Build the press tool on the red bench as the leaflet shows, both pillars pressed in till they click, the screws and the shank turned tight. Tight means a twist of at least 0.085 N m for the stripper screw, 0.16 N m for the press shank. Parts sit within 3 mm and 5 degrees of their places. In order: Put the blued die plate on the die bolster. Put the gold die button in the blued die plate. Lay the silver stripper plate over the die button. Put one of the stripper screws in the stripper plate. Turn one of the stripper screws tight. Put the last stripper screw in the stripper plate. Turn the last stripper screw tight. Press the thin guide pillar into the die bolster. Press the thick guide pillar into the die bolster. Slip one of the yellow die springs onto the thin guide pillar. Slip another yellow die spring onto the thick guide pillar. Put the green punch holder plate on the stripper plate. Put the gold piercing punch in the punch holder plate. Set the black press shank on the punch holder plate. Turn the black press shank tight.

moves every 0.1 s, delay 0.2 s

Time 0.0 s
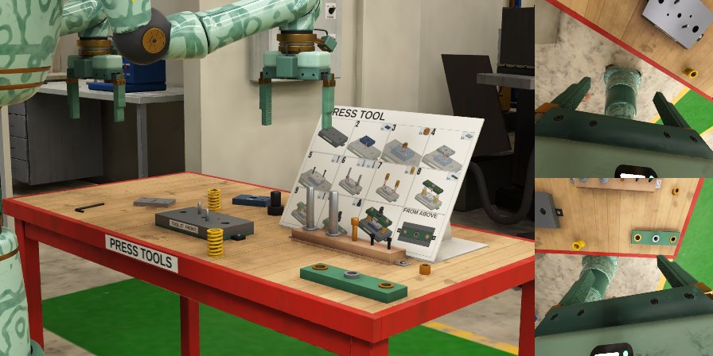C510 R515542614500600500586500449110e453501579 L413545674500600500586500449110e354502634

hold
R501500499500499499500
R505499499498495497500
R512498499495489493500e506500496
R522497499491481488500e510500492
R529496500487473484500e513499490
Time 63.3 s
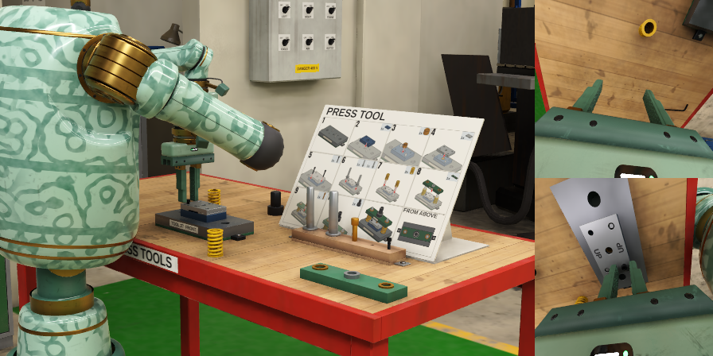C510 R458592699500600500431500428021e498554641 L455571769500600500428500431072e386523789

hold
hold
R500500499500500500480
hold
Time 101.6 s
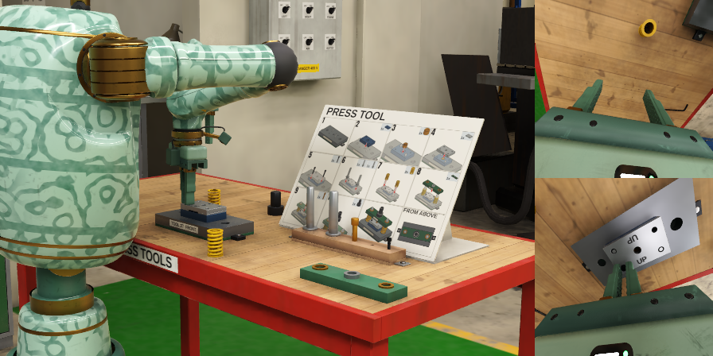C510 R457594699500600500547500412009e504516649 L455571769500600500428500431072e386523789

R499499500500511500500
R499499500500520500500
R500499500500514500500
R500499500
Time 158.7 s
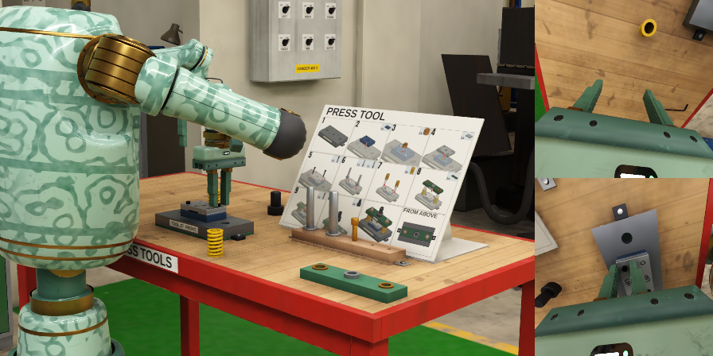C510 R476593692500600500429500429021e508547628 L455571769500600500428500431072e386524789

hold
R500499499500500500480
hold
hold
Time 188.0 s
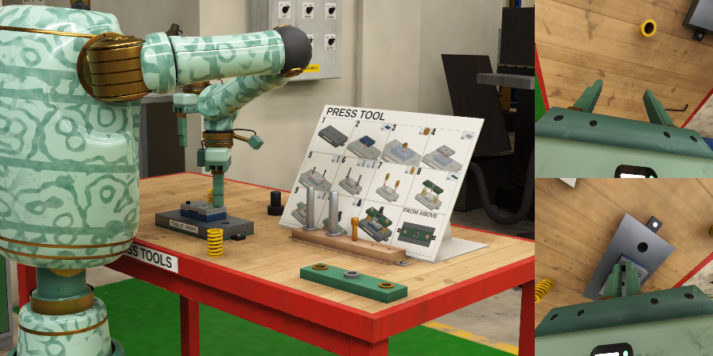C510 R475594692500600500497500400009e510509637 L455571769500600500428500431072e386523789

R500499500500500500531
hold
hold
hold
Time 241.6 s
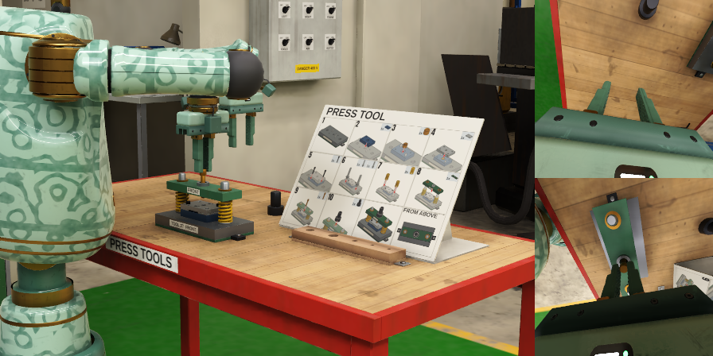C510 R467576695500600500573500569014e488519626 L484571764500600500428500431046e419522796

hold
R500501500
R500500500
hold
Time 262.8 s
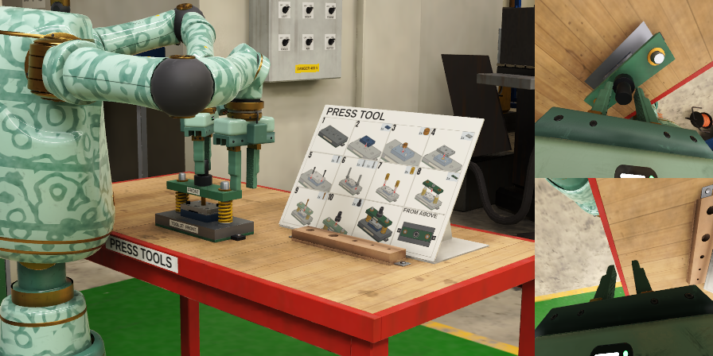C510 R492571625500600500573500569029e470520556 L466576695501600501492501400038e451495760

L500499500500466500500
L499499500499488500500
hold
hold
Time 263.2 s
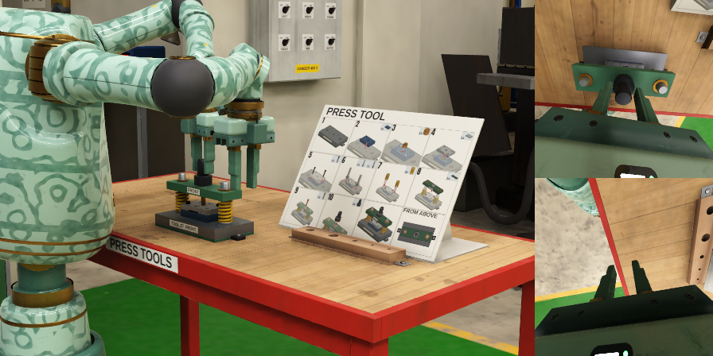C510 R492571625500600500573500569029e471520556 L466576694500600501561501420038e450488756

L500500500500501500462
hold
hold
hold
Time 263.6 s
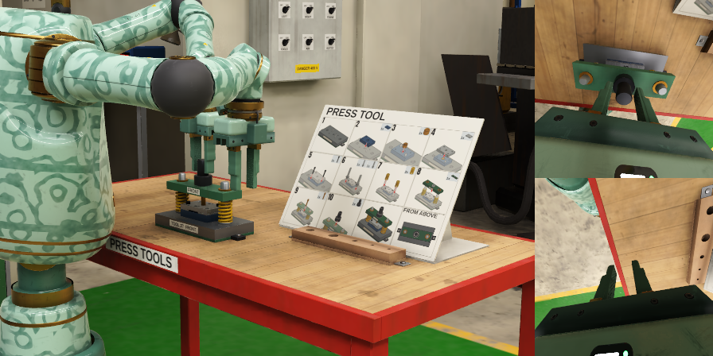C510 R492571625500600500573500569029e471520556 L466576695500600500562500421027e450488757

L499500500500504500500
L499500499500525500500
L500500499500547500500
L500500500500557500500
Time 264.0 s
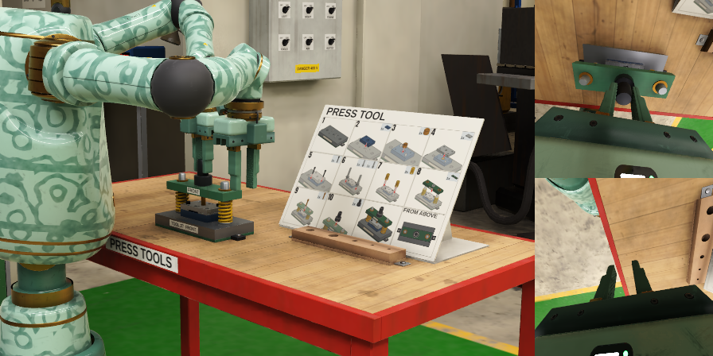C510 R492571625500600500573500569029e471520556 L466576695500600500560500420024e450488757

L500500500500559500500
L500500500500560500500e502524510
L500500500500560500500
L500500500500559500500
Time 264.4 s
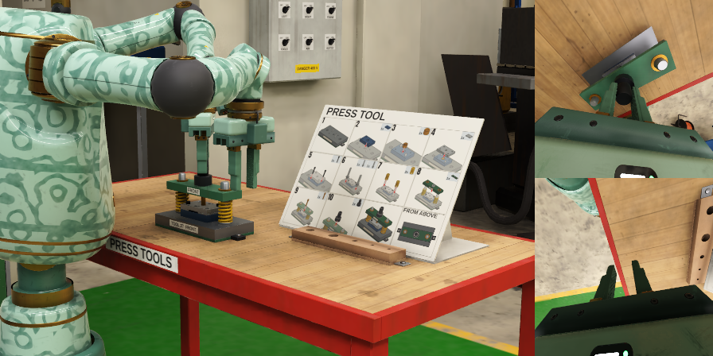C510 R492571625500600500573500569029e471520556 L466576695500600500486500401024e451496761

L500500500500559500500
L500500500500560500500
L500500500500559500500e500523506
L500500500500559500500
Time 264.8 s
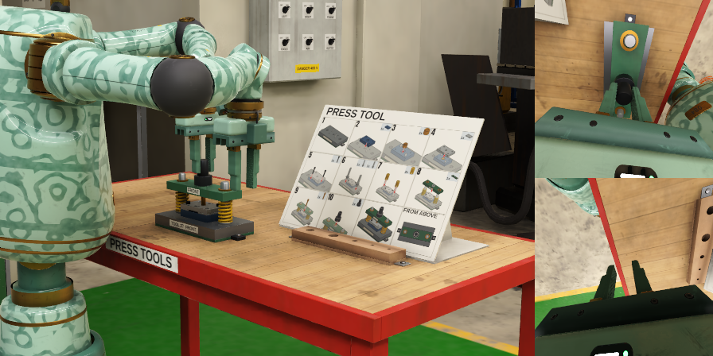C510 R492571625500600500573500569029e470520556 L466576695500600500414500449024e452505764

L500500500500559500500
L501500500499559500500
L501500500499559501500
L501500500500560500500e499523500
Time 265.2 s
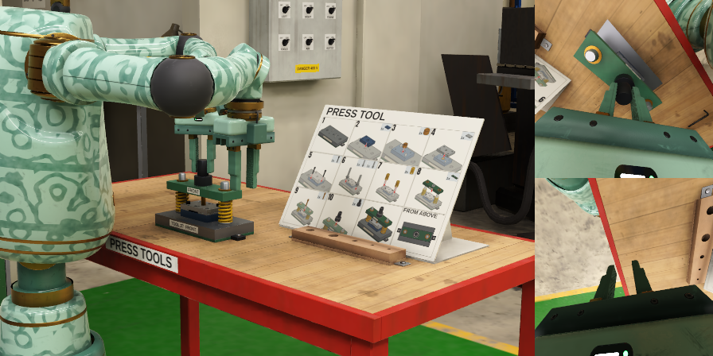C510 R492571625500600500573500569029e470520556 L466576695500600500406500535024e452514765

L501500500500559500500
L501500500500559500500
L501500500500559500500
L501500500500559500500e498522497
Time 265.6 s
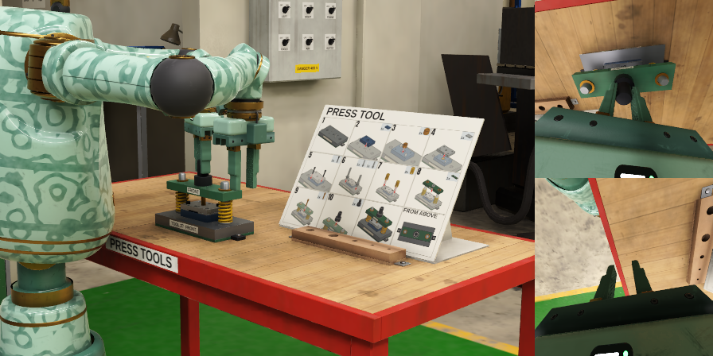C510 R491571625500600500573500569029e470520556 L466576695500600500469500595024e451523765

L501500499500559500500
L501500499499559500500
L501500499499559501500e497522495
L501500499500559500500
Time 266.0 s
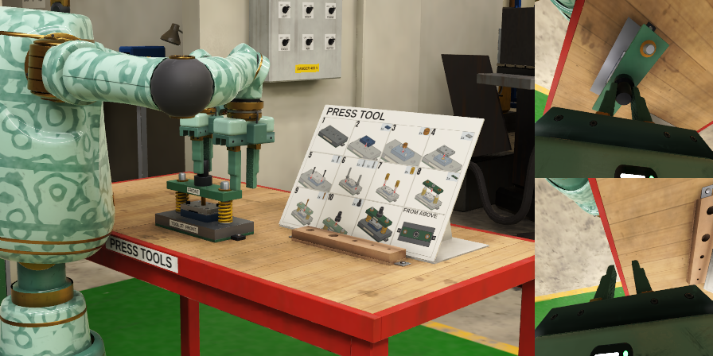C510 R491571625500600500573500569029e470520556 L466576695500600500555500584024e450532764

L501500499500560500500
L501500499499560501500e495523492
L501500499499555501500
L501500499499534500500
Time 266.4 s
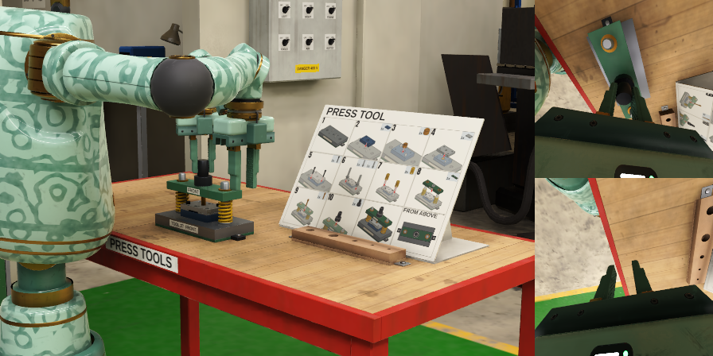C510 R491571625500600500573500569029e470520556 L466576695500600501600500509024e449540762

L500500499500512500500
hold
hold
L501500499500499501514
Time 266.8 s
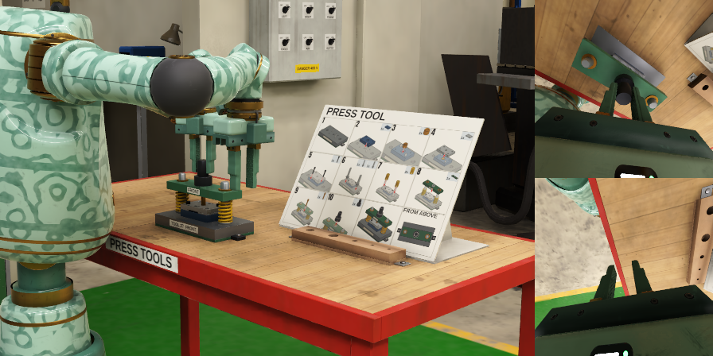C510 R491571625500600500573500569029e470520556 L466576695500600501591500458024e448546760

hold
R500500500 L500500499
hold
L498499500500487500500
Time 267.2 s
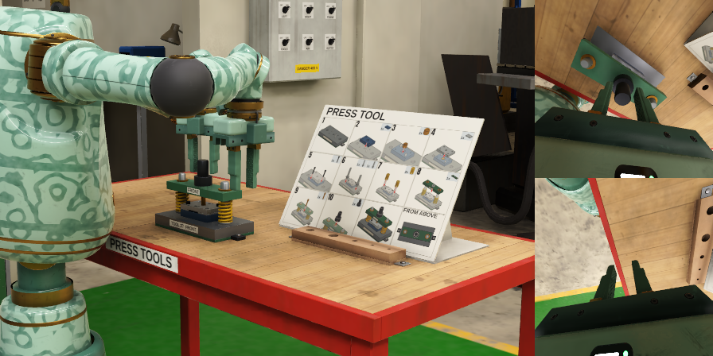C510 R492571625500600500573500569029e470520556 L467576695500600501591500458038e448546760

L499499500500463500500e502490505
L500500500500446500500
L499500500500441500500
L499499500500441499500e503480507
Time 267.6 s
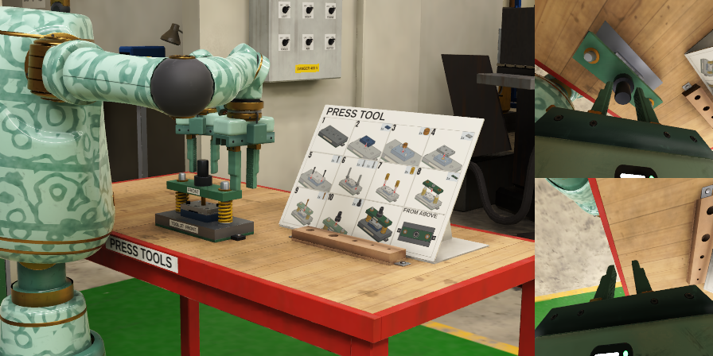C510 R492571625500600500573500569029e470520556 L466576695500600501598501482038e449544761

L499499500500441499500
L499499500500441500500
L500499500500441500500e503481504
L500499500500441500500
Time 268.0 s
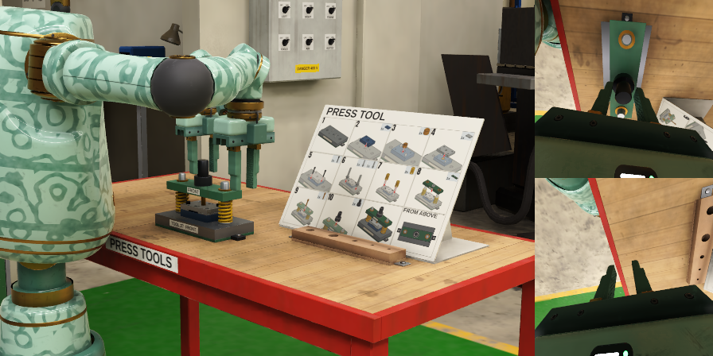C510 R492571625500600500573500569029e470520556 L466576695500600500576500566038e450535764

L499500500500441500500
L499499500500441500500
L499499500500441500500e501481501
L500499500500442500500
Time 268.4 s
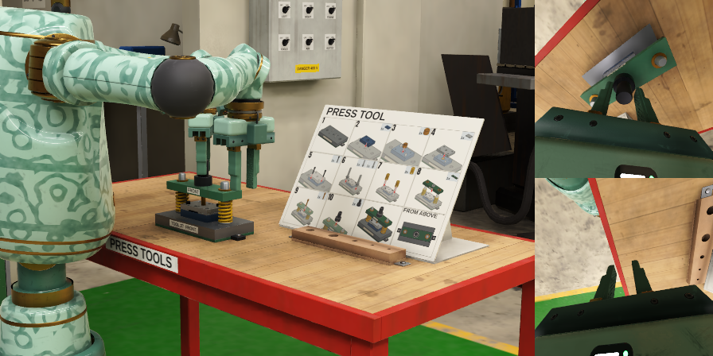C510 R492571625500600500573500569029e471520556 L466576695500600500496500600038e451526765

L500500500500441500500
L500499500500440500500
L499499500500441500500
L499499500500441500500e501484496
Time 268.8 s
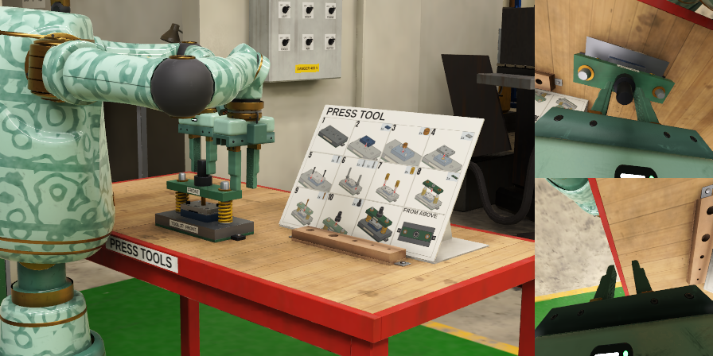C510 R492571625500600500573500569029e470520556 L466576695500600500420500560038e452517766

L499499500500441500500
L499500500500441501500
L500499500500442500500
L500499500500441500500
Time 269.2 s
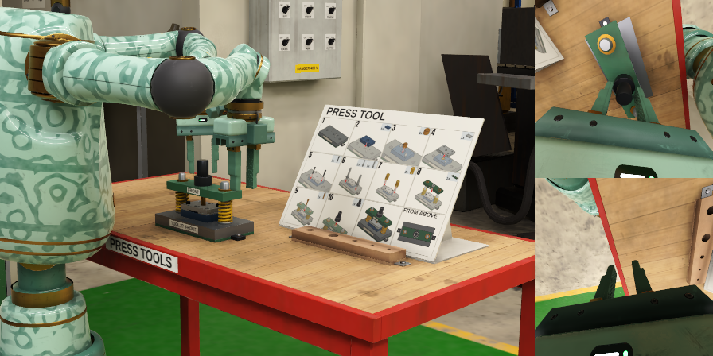C510 R492571625500600500573500569029e471520556 L466576695501600500403501475038e452509764

L499499500500441500500
L499500500500441500500
L499500500500441500500
L500499500500441500500
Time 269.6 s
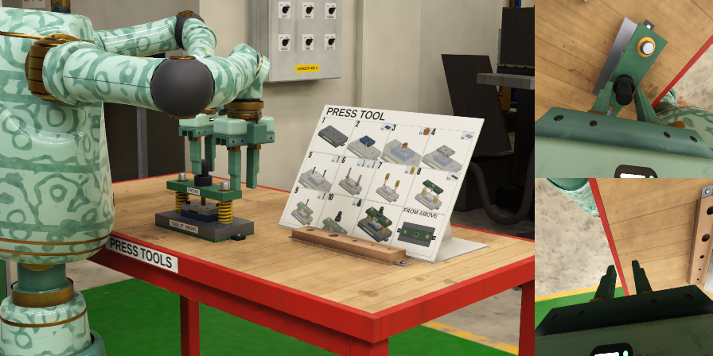C510 R492571625500600500573500569029e471520556 L466576695501600500459500409038e452499762

L500499500500441500500e498482490
L500499500500454500500
L499499500500478500500
hold
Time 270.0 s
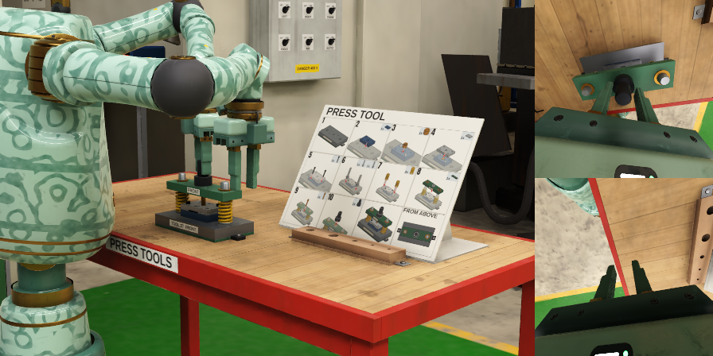C510 R492571625500600500573500569029e470520556 L466576694500600501545500411038e451490757

hold
hold
L500500500500500500462
hold
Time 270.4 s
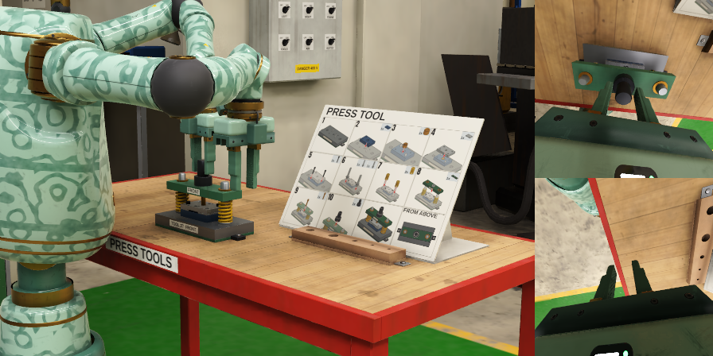C510 R492571625500600500573500569029e470520556 L466576694500600501562501421038e451488756

hold
hold
L500499500500513500500
L500499500500536500500
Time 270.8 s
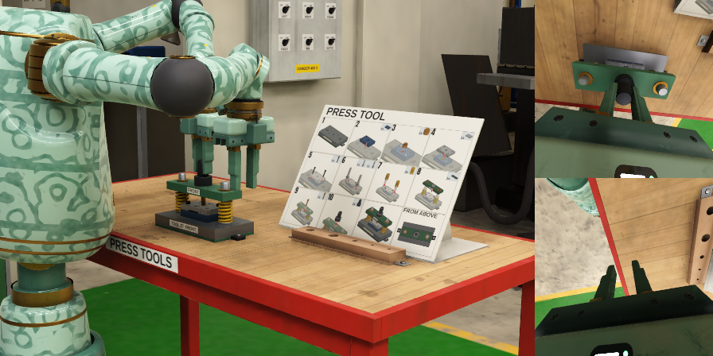C510 R491571625500600500573500569029e470520556 L466576695500600500562500421025e451488757

L500499500500551500500
L500499500500556500500
L500500500500556500500
L500500500500556500500
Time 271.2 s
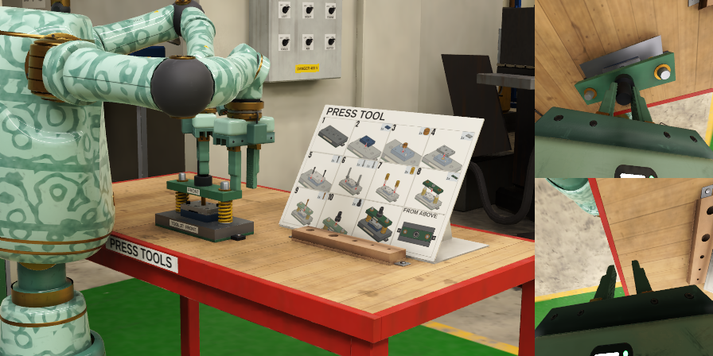C510 R492571625500600500573500569029e470520556 L466576695500600500511500401025e451493759

L500500500500556500500e501522509
L500500500500557500500
L500500500500557500500
L500500500500557500500
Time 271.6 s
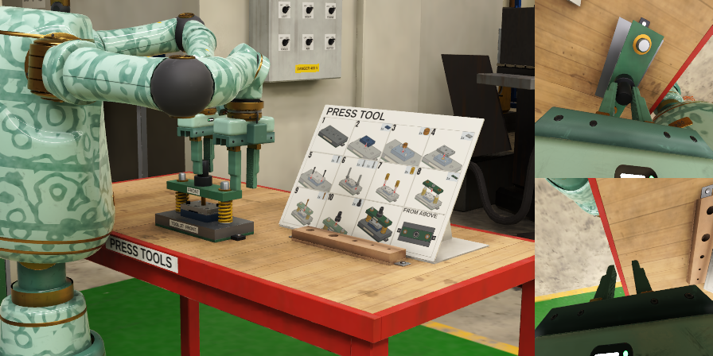C510 R492571625500600500573500569029e470520556 L466576695501600500432501426025e452501763

L500500500500556500500
L500500500500556501500e500522505
L500500500500557501500
L500500500499557500500
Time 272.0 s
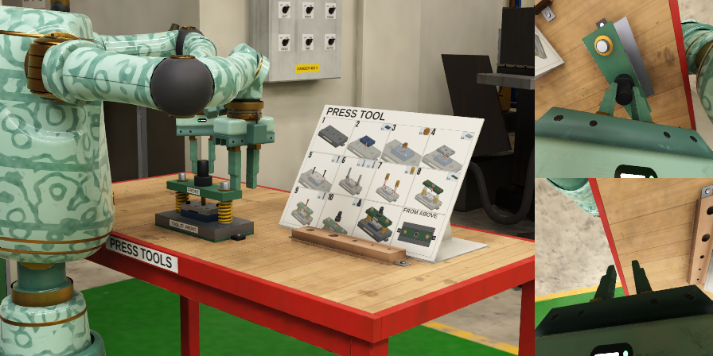C510 R491571625500600500573500569029e470520556 L466576695500600500400500503025e452510765

L500500500499557500500
L500500500500556500500
L500500500500556500500e499521500
L501500500500556501500
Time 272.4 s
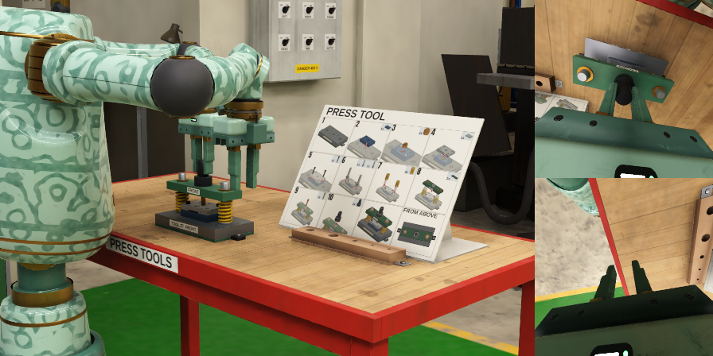C510 R491571625500600500573500569029e470520556 L466576695500600500437500577024e452518766

L501500500500556501500
L501500500500557500500
L501500500500557500500e497521497
L501500500500556500500
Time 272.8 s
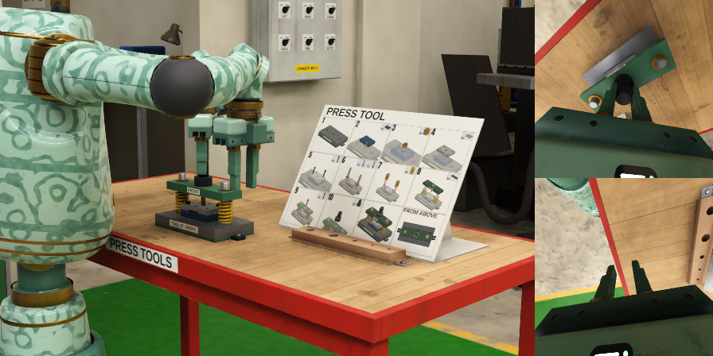C510 R491571625500600500573500569029e471520556 L466576695500600500516500599025e451527765

L501500500500556500500
L500499500500558500500e497521495
L500500501500558500500
L500500501500557500500
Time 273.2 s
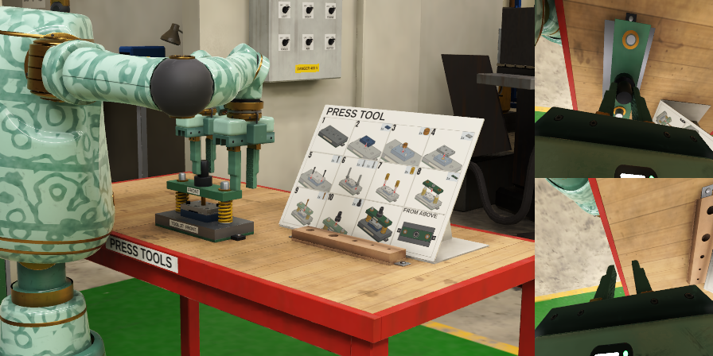C510 R492571625500600500573500569029e470520556 L466576695500600500585500553024e450535764

L500500501500544500500
L501500501500523500500
hold
hold
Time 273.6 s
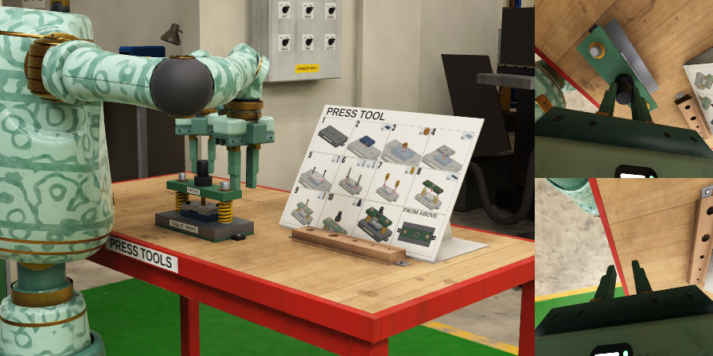C510 R491571625500600500573500569029e470520556 L466576695500600500599500486025e449542762

L501500499500510500500
L501500500500519500500e499509496
L501500500500515500500
hold
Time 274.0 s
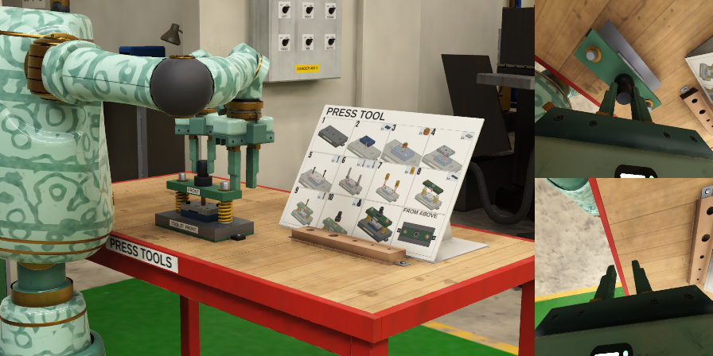C510 R491571625500600500573500569029e470520556 L466576695500600500597500474024e448543761

hold
hold
L500500499500501500535
hold
L500500499
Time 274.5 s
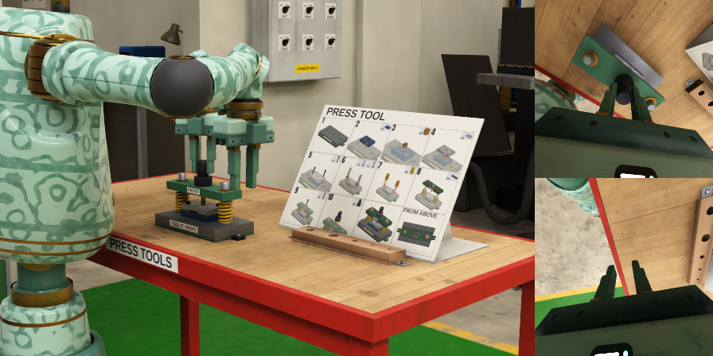C510 R491571625500600500573500569029e471520556 L466576695500600500594500466025e448545761

hold
L499493500
L499480500
L498472503500497500500
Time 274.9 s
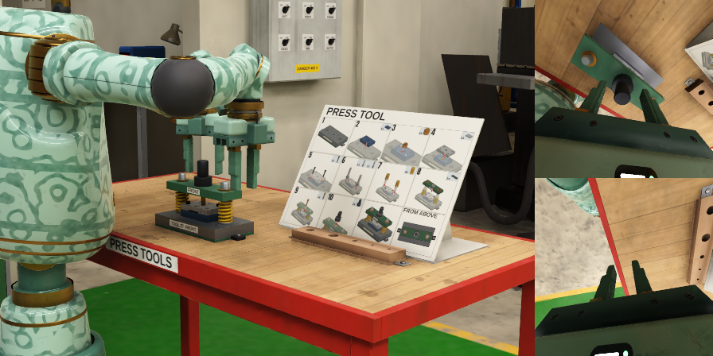C510 R492571625500600500573500569029e471520556 L467576695500600500594500465060e448546760

L496473508500492500500
L492477519500483500500
L486481534500471501500
L480485546500460501500
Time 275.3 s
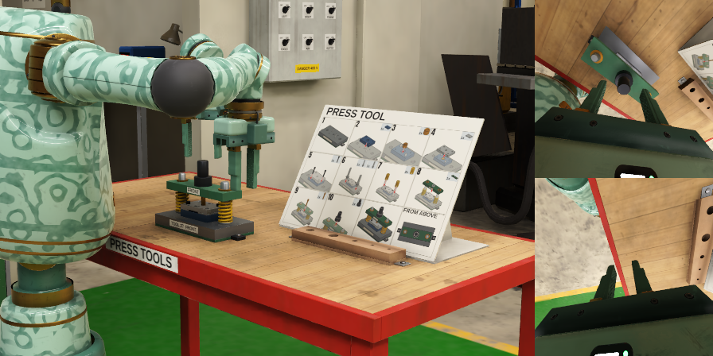C510 R492571625500600500573500569029e471520556 L466566696500600500595500470060e451535763

L477488554501453501500e460475550
L477490555501451500500
L478491551500454500500
L481493542500462501500
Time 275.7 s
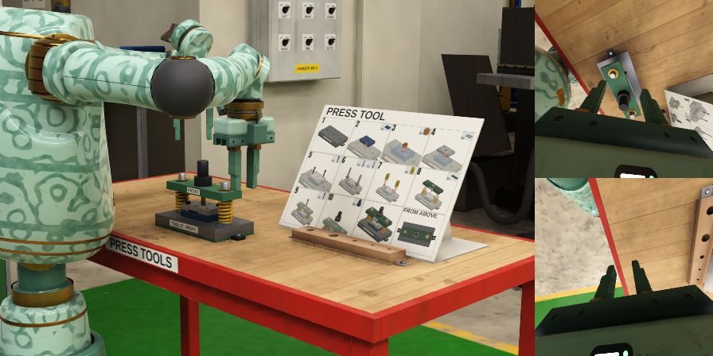C510 R492571625500600500573500569029e470520556 L458560715500600500597500524060e439523782

L486495530501473501500
L492497518501484501500
L497499508501493501500
hold
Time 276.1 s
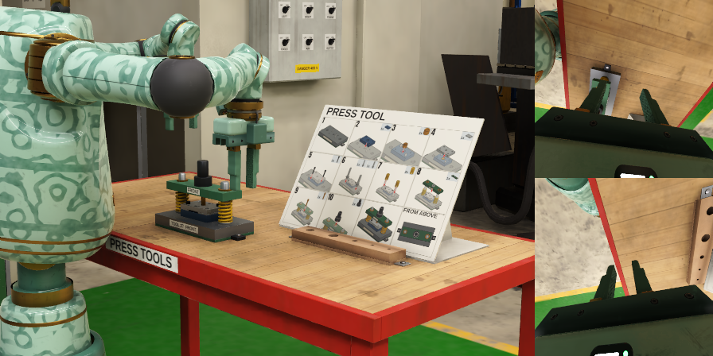C510 R491571625500600500573500569029e470520556 L450556732500600500569500572060e419517796

L500500500500500500500
hold
hold
hold
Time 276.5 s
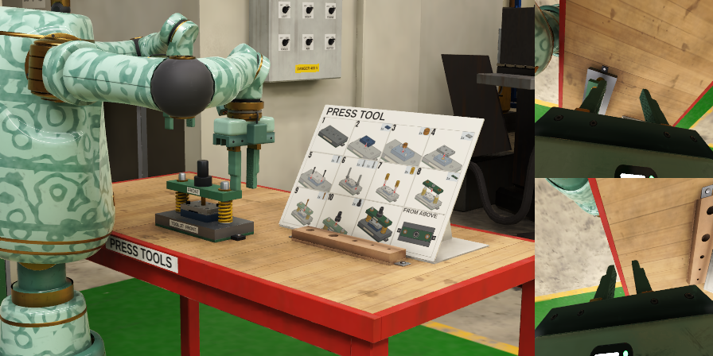C510 R492571625500600500573500569029e470520556 L449556734500600500564500577060e416516797

hold
hold
hold
hold
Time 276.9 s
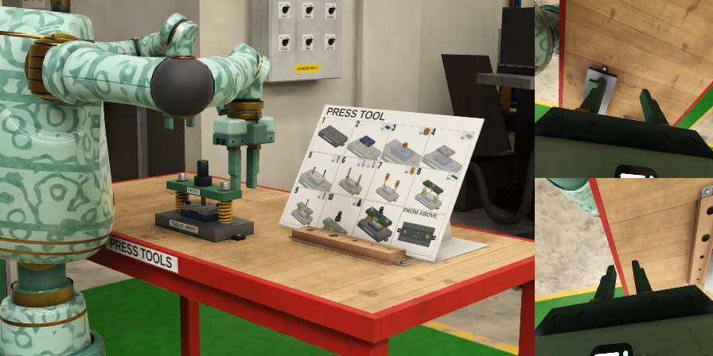C510 R492571625500600500573500569029e470520556 L449556734500600500564500577060e416516797

hold
hold
hold
hold
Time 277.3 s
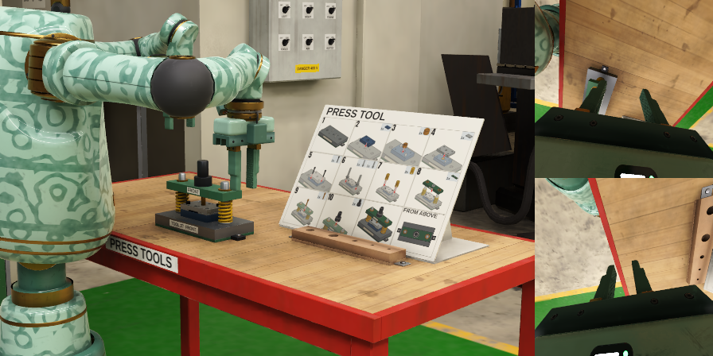C510 R492571625500600500573500569029e470520556 L449556734500600500564500577060e416516797

done
